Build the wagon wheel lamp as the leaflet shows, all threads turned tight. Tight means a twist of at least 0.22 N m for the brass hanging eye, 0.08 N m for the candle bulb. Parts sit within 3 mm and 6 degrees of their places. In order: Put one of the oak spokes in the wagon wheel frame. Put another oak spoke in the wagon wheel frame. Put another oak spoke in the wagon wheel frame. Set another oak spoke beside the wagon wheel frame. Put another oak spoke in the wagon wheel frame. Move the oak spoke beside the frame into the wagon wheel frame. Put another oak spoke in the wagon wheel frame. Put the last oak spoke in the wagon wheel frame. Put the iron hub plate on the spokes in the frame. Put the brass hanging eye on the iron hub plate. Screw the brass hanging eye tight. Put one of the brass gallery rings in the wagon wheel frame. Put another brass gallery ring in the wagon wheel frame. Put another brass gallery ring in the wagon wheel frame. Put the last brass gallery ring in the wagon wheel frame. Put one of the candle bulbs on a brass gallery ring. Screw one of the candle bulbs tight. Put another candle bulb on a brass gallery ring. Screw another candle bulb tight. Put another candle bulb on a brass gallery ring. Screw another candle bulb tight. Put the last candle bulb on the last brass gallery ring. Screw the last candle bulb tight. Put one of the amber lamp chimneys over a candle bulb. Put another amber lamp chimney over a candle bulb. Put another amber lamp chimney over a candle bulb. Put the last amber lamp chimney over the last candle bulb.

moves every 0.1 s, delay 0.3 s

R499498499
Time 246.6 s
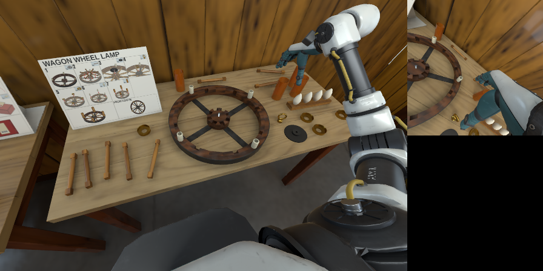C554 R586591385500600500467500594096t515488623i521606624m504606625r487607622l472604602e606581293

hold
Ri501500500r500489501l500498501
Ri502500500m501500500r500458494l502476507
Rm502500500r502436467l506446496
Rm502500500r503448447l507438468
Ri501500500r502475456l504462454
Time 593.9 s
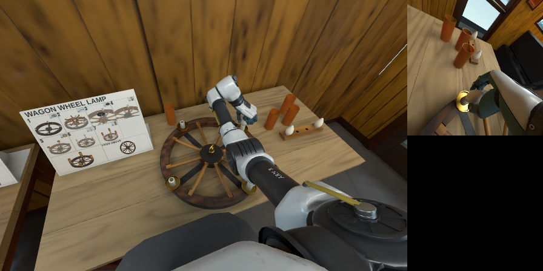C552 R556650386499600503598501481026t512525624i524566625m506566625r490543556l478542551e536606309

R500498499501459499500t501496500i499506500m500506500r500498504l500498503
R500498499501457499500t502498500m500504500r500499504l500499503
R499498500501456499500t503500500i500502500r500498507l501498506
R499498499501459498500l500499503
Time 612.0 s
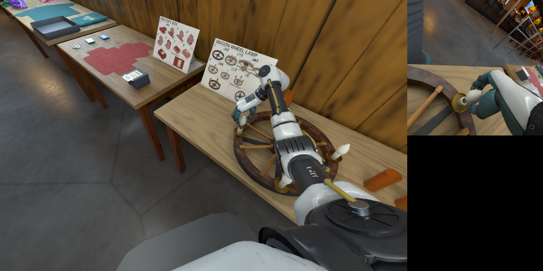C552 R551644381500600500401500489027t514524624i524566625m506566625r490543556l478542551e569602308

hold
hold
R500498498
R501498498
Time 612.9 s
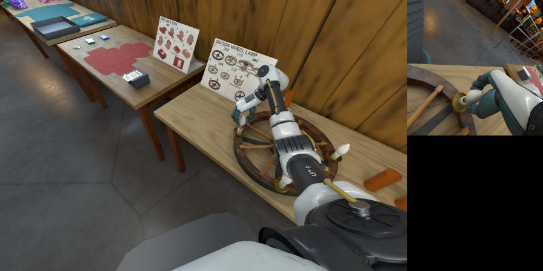C552 R551644381501600500401501489027t514524624i524567625m506567626r490543556l478542551e569602309

R501502499
R500503499
R500503499
R499504498
R499504498
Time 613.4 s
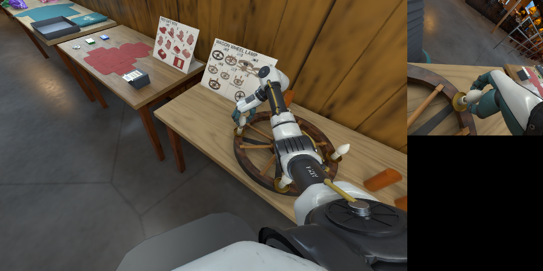C552 R552645381500600500401500489027t514524624i524567625m506567626r490543556l478542551e569602309

R499504498
R499504499
hold
R500497498
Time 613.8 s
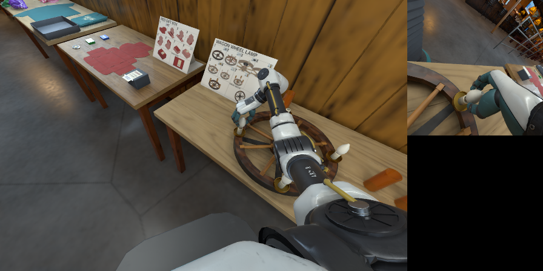C552 R552647381500600500401500489027t514524624i524567625m506567626r490543556l478542551e569602308

Rt502508498i499493498m500496498
hold
hold
Rm500497499
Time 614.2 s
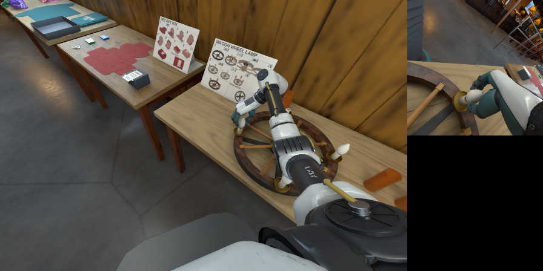C552 R552648381500600500401500489027t514525624i524567625m506567626r490543556l478542551e568602308

hold
R501497498500502500500t502511498i498492498m500496499
R501498498500509500500t503514497i498491498m500494498
R501498498500519500500
R501498498500534499500
R500498498500546499500i499490497
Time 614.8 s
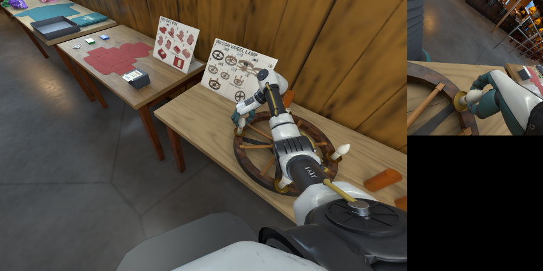C552 R552648381500600500400500491027t514525624i524567625m506567625r490543556l478542551e570603307

R500498498501552500500
R500498498501553501500
R500498498501554501500
R499498498500554500500
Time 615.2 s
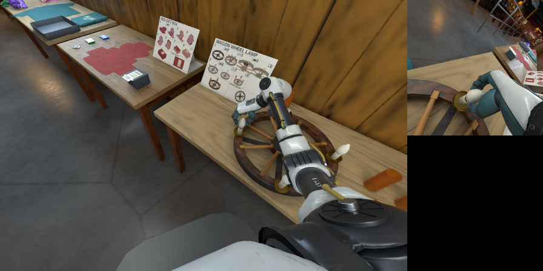C552 R552648381501600500408501539026t515526624i524568625m507567625r490543556l478542551e580611294

R499498498500555500500
R499498499501555500500t501512497i498489497
R499498499501556500500
R499498499500555500500
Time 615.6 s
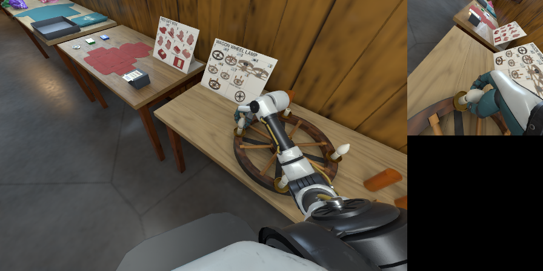C552 R552648381500600500458500591026t516526624i524568625m507567625r490543556l478542551e575621283

R500498499500556499500
R500498499500555499500
R499498499500555499500t500511497i499492498m500496498
R500498499500554499500t500509498i499493498m500497499
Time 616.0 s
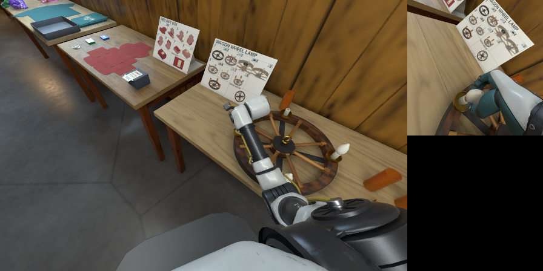C552 R552648382499600500533500595026t516525624i523567625m507566625r490543556l478542551e554626284

R500498499500554500500t500511498
R500498499500555500500t501510498
R500498499500555500500t501512498
R500498499500552499500t502513497i499493498m500496498
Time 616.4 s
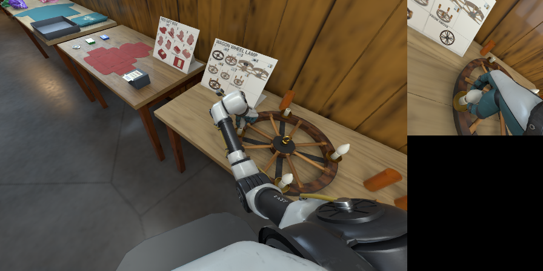C552 R552648381499600500584500554027t515524624i523567625m507566625r490543556l478542551e542622291

R500497498500536499500t503515496i499492498m500495498
Rt503514497
hold
hold
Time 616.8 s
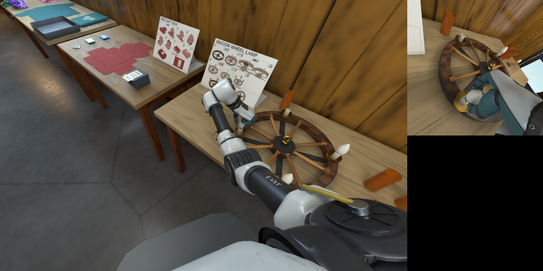C552 R552648381500600501598500482027t513524624i523566625m507566625r490543556l478542551e534609306

R500498499500497500500t502508498i499496499m500497499
R500498499500491500500t500501500i500499500m499500500
R500498499500474500500t500498500i500502500m500502500
R499498499500457500500t499497500i500504500m500505500
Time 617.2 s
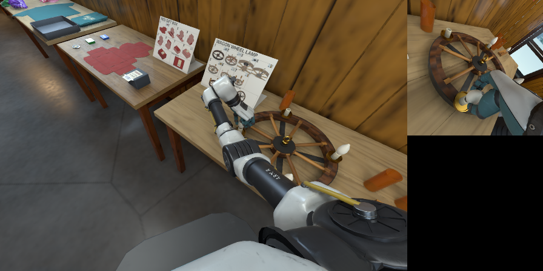C552 R552648381500600500595500470027t514524624i523566625m507566625r490543556l478542551e533606308

R499498498500447500500t499497500i500504500
R499498498501445500500
R500498499501444500500t501500500i500502500m500502500r500499502l500499502
R499499499500444499500i500502500m500502500r501497504
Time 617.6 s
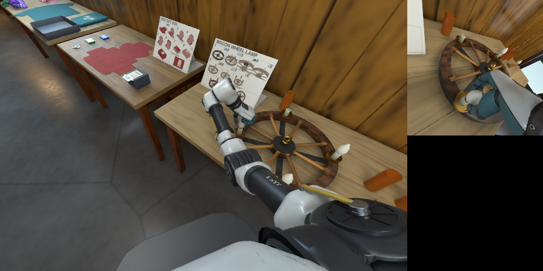C552 R552648381500600500599500511033t514521624i523569625m507569625r490543556l478542551e537617297

R499498499500444499500r500498506l501498505
R499499499500444500500r500499504l501499503
R499498499500444500500l501498505
R499498498500444500500r500500502
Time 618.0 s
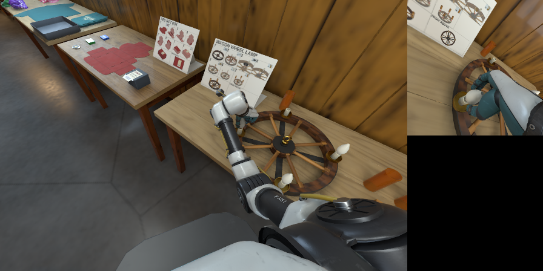C552 R552648382500600500564500577037t514520624i523572625m507572625r490540559l478541553e549626286

R499498498500444501500r500500502
R499499499500444501500r500500502l500500502
R500498499500445501500r500500502
R500498499500446501500r500500502
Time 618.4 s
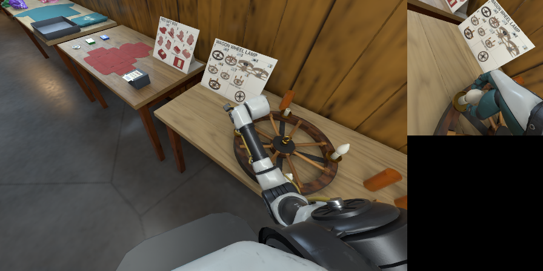C552 R552648382501600500502500600037t515521624i523572625m507573625r490540562l479539558e565625282

R500498500499447501500
R500498500499447500500
R499497500500447500500
R499498499500447500500
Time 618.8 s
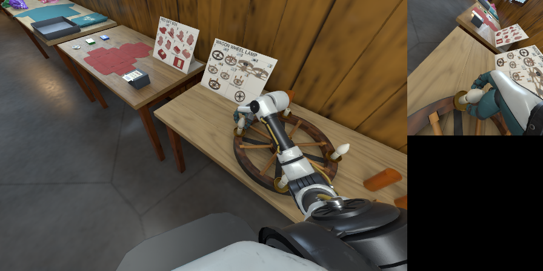C552 R552648381501600501432500574037t515521624i523572625m507573625r490540565l478539560e580616287

R499498499500452501500
R499497498500460500500
R499497498500466500500
R499497498500471499500
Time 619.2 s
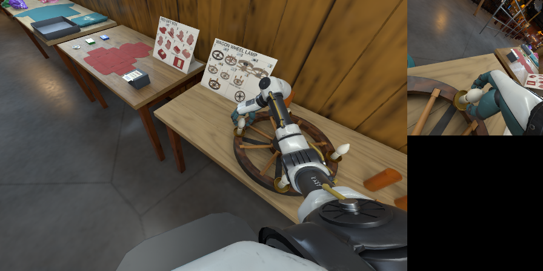C552 R552648381501600501401501510037t515521624i523572625m507573625r490540566l478539560e573606303

R499497498500482500500
hold
hold
hold
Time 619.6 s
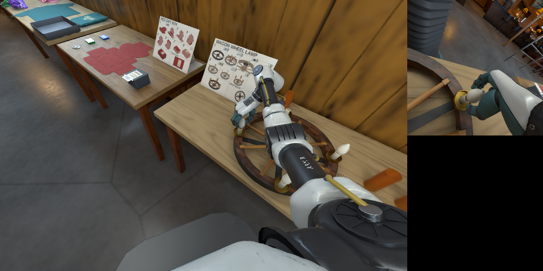C552 R552648381499600501409500458037t515521624i523572625m507573625r490540566l478539560e559591318

R500498497500503499500t500505500i500496500m500496500
R499498498500508499500
R499498498500519500500t500505500i500496500m500496500
R500498498500529500500t500504500i500501500m499500500
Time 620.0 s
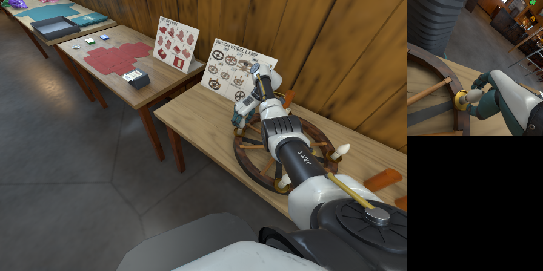C552 R552648381499600500410500456037t515521624i523572625m507573625r490540566l478539560e559592318

R500498497500535500500t501502500i500499500m499500500
R500498498501541500500t501506498i500496499m500497499r500500499l501500499
R499499498501548501500t502511497i499493499m500493498r500500497l501500497
R498498498501553501500t502513496i499492498m500492497
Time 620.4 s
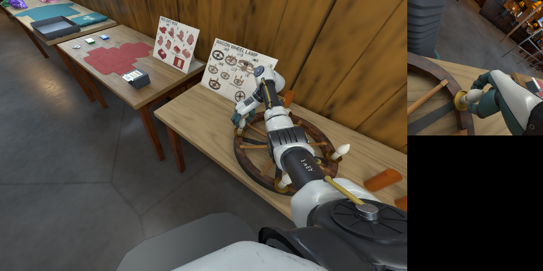C552 R552648381500600500402500478029t514525625i524570625m507570625r490540566l478539560e565599311

R499498499500553501500i499492498m500492498r500500497
R499498499500553501500r500500497l501500497
R499498499501553500500
R499498499501554500500t501512497r500500497
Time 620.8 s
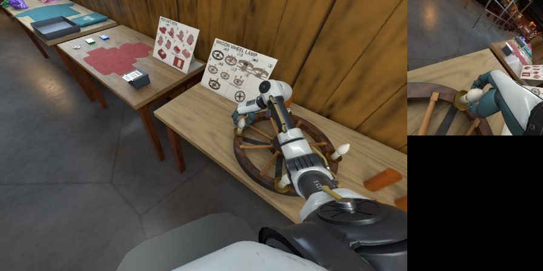C552 R552648381501600500408501539027t515527624i524569625m506569625r490540563l479539557e578610295

R499498500501555500500r500501497l500500498
R499498500500556500500
R499498500500557500500
R500498500500557500500r500501498l500501498
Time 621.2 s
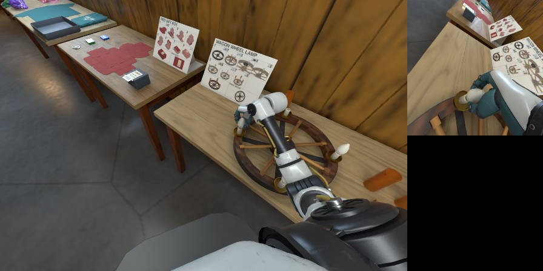C552 R552649381500600500458500591027t515527624i524569625m507569625r490540560l479539555e577620284

R500498500500556499500
R500498500499556499500
R500498500499556499500t500514497i499494499m500495498r499501499l500501499
R500498500500556499500
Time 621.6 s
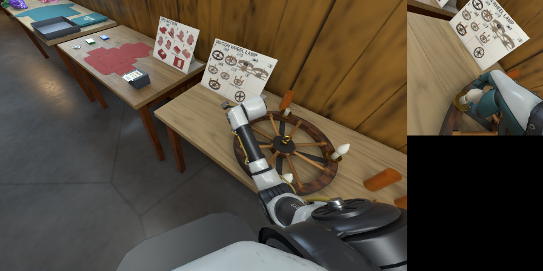C552 R552649381499600501542500591027t515526624i524568625m507568625r490541557l479540552e552626284

R500498500500556499500
R501498499499557500500
R501498499499556500500
R501498498499543500500
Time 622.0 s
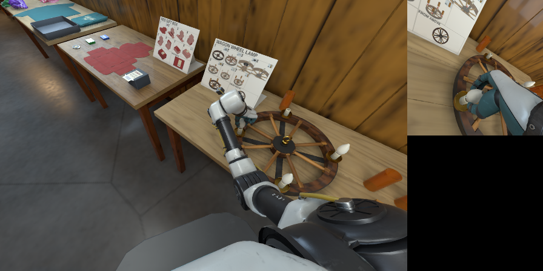C552 R552649382499600501593500536027t514525624i524567625m507567625r490542556l478541551e538618296

R501497498499522499500
R501497498499507500500t504515497r500501500l500501500
hold
hold
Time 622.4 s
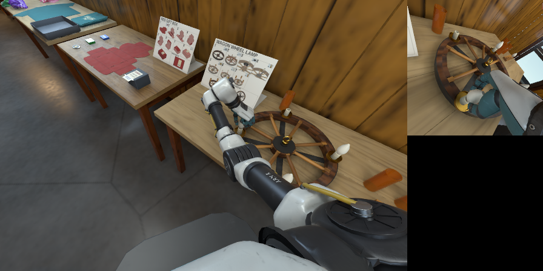C552 R552649381500600501597500475027t513525624i524567625m507568625r490542556l478541551e534608307

R501498498499497500500t502511498i499497499m500496499
R501498499499491500500t500503500i500499500m500499500
R501498499500474500500t499499500i500501500m500501500
R501498499500457500500t499497500i500503500m500504500
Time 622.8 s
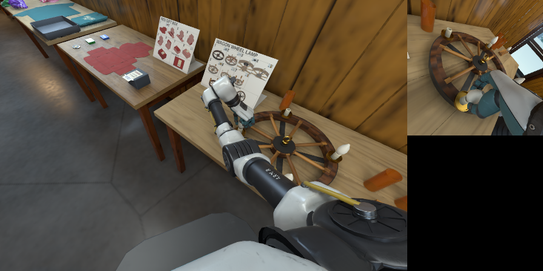C552 R552649381500600501595500469027t514525624i524567625m507568625r490543556l478542551e533606308

R500499497500446500500t500497500i500504500m500504500
R500498498500444499500t500498499m500503500
R499498498500444499500
R499498499500444499500i500501500r500499502l501498502
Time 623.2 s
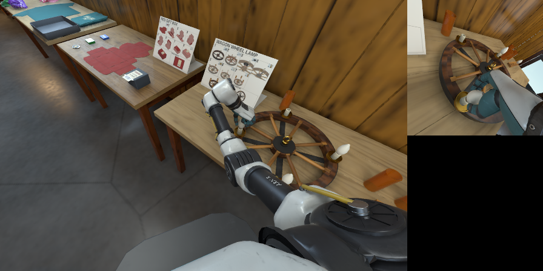C552 R552649381499600501599500511032t514522625i524569625m507570625r490543556l478542551e537617297

R499499499500444500500r500500503
R499499499500445500500t501500500r500500504l500499502
R499498499500444500500m500501500r500499503l501499505
R499498499500444500500r500497504
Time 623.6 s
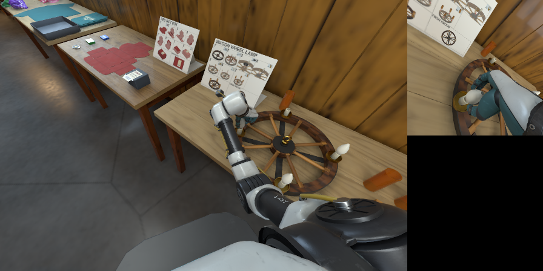C552 R552649382500600500563500577036t514521624i524572625m507572625r490542557l478541552e550626285

R499498499500445501500r500498504l500500503
R499499498500445501500r500498503l500500502
R499498499499445501500r500500502l500500502
R500498499499446501500r500500502
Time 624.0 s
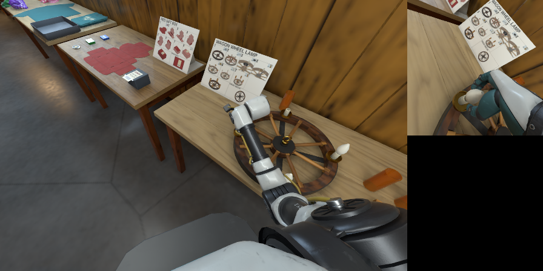C552 R552649382501600500492500600037t514521624i524572625m507573625r490540562l479539557e570623282

R500498500499446501500
R500498499500447501500r500501501
R499497499500447501500
R500497499500447500500
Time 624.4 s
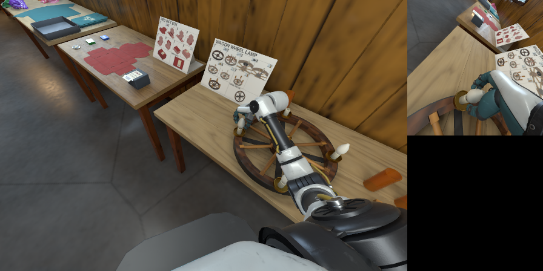C552 R552649381501600500432500574037t514521624i524572625m507573625r490540565l478539559e580616288

R499497499500453500500
R498497499500461500500
R499498498500467500500
R499497498500471500500
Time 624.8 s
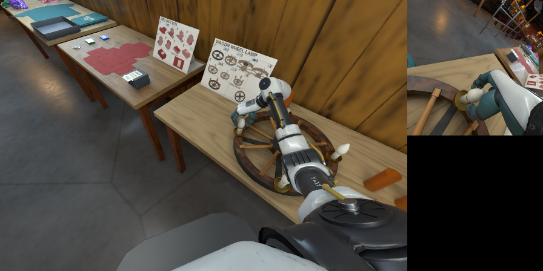C552 R552649381500600501400500501037t514521624i524572625m507573625r490540566l478540559e569603307

R499497498500482499500
hold
R500498497500499499500
hold
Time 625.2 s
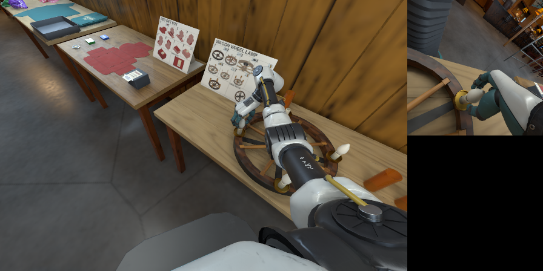C552 R552649381499600501409499458037t514521624i524572625m507573625r490540566l478540559e559591318

hold
hold
hold
R498498498
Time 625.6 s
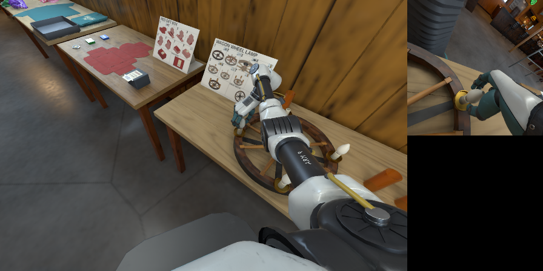C552 R552649381500600500410500456037t514521624i524572625m507573625r490540566l478540559e558591318

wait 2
Ri500499500m500499500
R499498498500503500500t501504500i500495500m500495500
R499498498500507500500
R500498498500518500500i500495500m500495500
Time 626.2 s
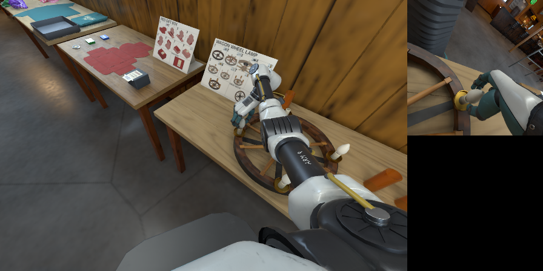C552 R552649381500600500410500456037t514521624i524572625m507573625r490540566l478540559e558591318

R500499497500529500500t500503500i499500500m500495500
R500499497501536500500t500498500i500501500m500498500
R500498498501542501500t501504499i500497499m499498499
R500498498500548501500t501509498i500494499m499496498r500500497l501500498
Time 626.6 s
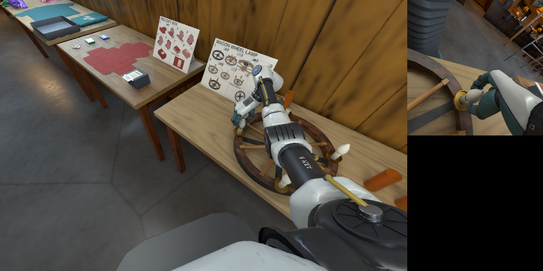C552 R552649381500600500404500471029t515524624i524568626m507568625r490540566l478540559e562595315

R499498498500553501500t501514497i499492498m499493497
R499498498500554501500r500500497l501500497
R499498498501553501500i499492498m500492497r500500497
R499498499501553500500m500492498l501500498
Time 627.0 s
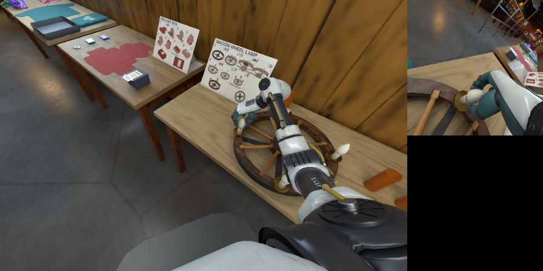C552 R552649381501600500405501530028t515525624i524568625m506568625r490540564l479540558e575608300

R499498499501555500500r500500497l500500498
R499498499500556500500l500500498
R499498499500556500500r500501497l500500498
R500498499500556499500
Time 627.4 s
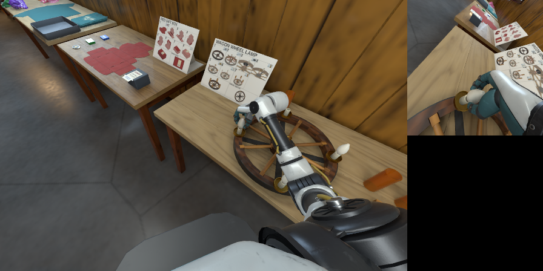C552 R551649381500600500458500591027t514525624i524567625m506568625r490540561l479540555e576620284

R500498499500557499500t503512497r500501498l500501498
R500498499500557499500
R499498499500557499500
R499498499500556499500t501513497r500501499l500501499
